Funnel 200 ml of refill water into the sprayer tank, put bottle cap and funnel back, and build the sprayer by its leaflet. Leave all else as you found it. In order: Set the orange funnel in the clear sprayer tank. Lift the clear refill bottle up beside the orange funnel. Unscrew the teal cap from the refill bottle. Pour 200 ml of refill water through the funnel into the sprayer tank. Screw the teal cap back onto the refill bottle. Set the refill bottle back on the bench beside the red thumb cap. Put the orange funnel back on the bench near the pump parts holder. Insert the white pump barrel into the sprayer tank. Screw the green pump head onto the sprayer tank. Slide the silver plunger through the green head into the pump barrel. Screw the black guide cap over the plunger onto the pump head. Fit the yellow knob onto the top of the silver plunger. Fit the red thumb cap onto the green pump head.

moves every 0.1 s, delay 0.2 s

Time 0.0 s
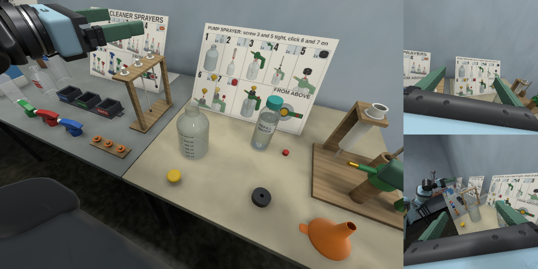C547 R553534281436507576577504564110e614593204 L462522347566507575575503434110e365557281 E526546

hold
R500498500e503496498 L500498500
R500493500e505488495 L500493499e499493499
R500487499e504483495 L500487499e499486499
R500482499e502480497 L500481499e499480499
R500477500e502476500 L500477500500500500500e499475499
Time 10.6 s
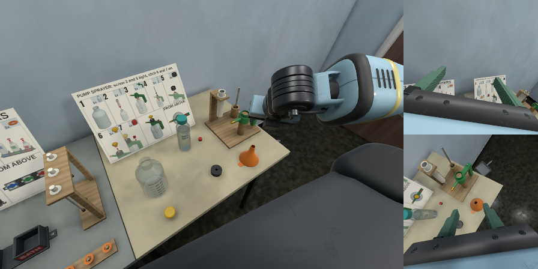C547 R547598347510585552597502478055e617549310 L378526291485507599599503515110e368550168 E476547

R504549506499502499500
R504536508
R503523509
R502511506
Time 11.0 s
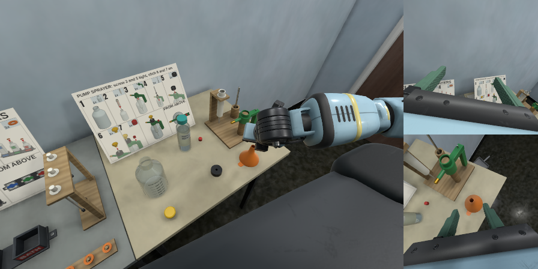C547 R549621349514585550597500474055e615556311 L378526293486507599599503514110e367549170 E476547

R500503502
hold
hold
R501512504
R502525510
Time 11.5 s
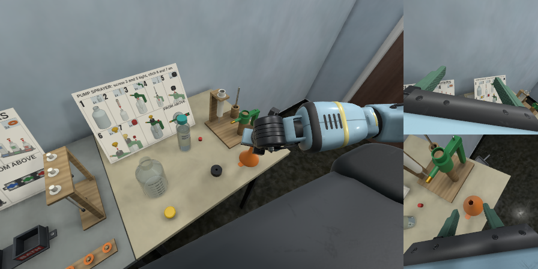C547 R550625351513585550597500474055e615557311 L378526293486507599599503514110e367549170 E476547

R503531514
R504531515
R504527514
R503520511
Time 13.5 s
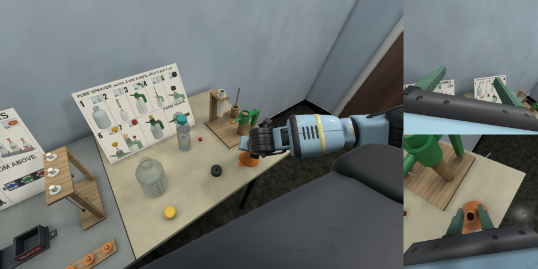C547 R552643360514585550597500474028e611564312 L378526293486507599599503514110e367549170 E476547

hold
R500500500500500500495
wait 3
R500489500e501492501 L493511499500498488500
R496478499499500502500 L488524499500495475500
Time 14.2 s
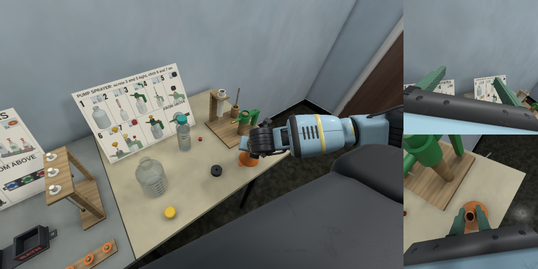C547 R552643360513585550597500474024e611564312 L378526293486507599599503514110e367549170 E476547

R482471495497499508500 L489534501499495467500
R467469490495498514500 L495539504499496462500
R456468487494498519500 L506542510498497457500e501516508
R451470485493497522500 L518543516497499455500e498515512
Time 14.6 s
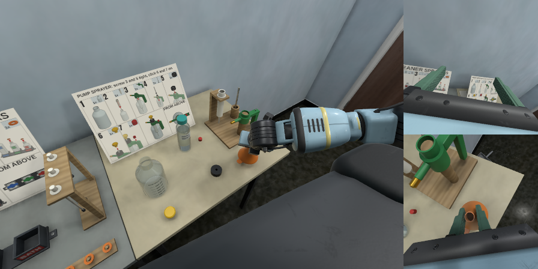C547 R544632358502588547597510476024e612560313 L374540292484516598588457521110e369559168 E476547

R455473486494497521500 L528537519496502459500e498518520
R460476488494498518500 L536531520495504463500
R459474488494497518500 L546524522495505465500
R455473486494497521500 L561522526493509464500
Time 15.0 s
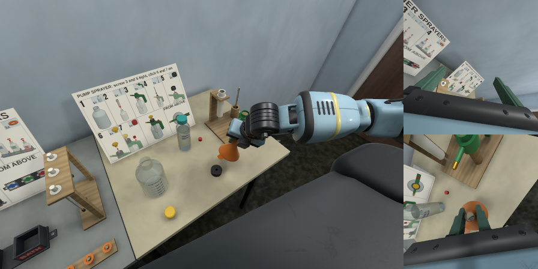C547 R526621352477589540591534477024e612557314 L384555299498525597552418523110e369568177 E476547

R451468485493497523500e493498506 L573514527491512465500
R450466485493497523500e490498508 L577505523490513470500
R450466485493497523500e488502508 L574499517490514475500
R450465484493497523500e486505508 L565495510491513481500
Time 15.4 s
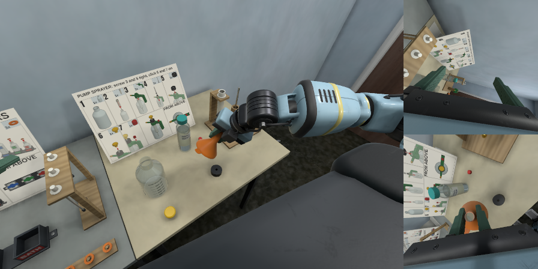C547 R506608346448580529577559475024e608557317 L413563311527530591507405530110e374586201 E476547

R450466483493497523500e484508508 L549496505493510488500
R451465484493497523500e481510509 L524498501496505494500
R451464485493497523500e479513509 L505500500
R451464484493497523500e475517509
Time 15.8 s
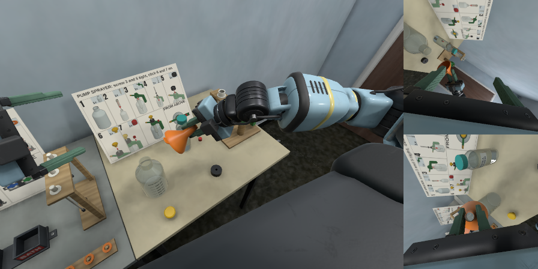C547 R483592339422560519554579470024e601560320 L438561314550531581490409541110e379590216 E476547

R453464484494497523500e472520507 L499499500
R456467486494497522500e470524505
R462470488494498519500e470524503
R473479491496499514500
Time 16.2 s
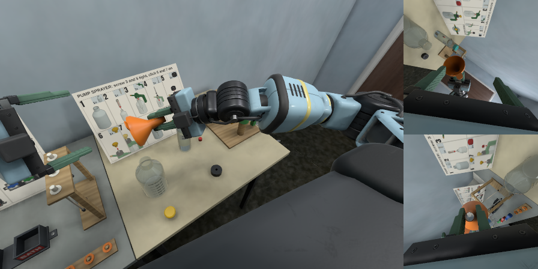C547 R462577332406532510526589463024e588569324 L438561314550531580489410542110e379590216 E476547

R484487494498499509500
R493494498
hold
R500500500
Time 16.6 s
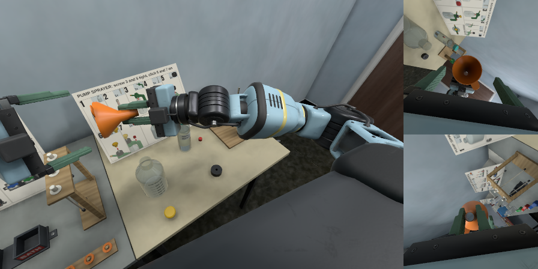C547 R452568329401514506511590458024e581575324 L438561314550531581489410542110e380590216 E476547

hold
L502501502
L508505508
L513508515
L516510520
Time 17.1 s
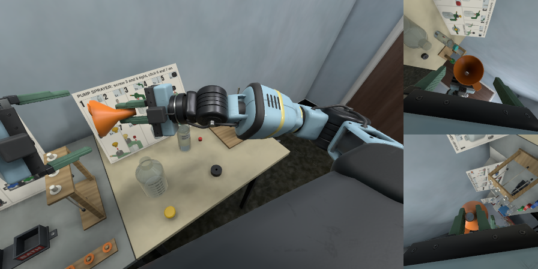C547 R452568329401514506511590459024e581575324 L439561315550531581489410542110e380591218 E476547

L516510521
L512508517
L508505512
hold
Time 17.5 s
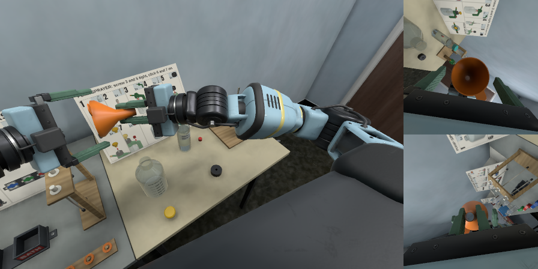C547 R452568329401515507511590459024e581575324 L445565324550531580489410542110e386594226 E476547

hold
L500500500500500500497
hold
L500500500500500500497
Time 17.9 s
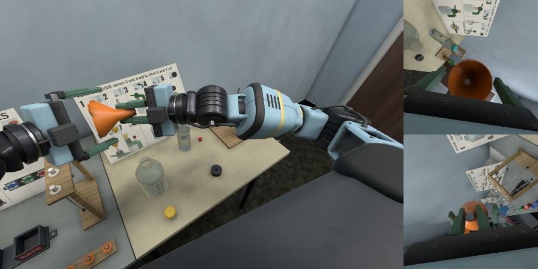C547 R452568329401515506511590459024e581575324 L447566326550531581489410542110e387594227 E476547

L500500500
L500500500500500500497
hold
L500500500500500500497
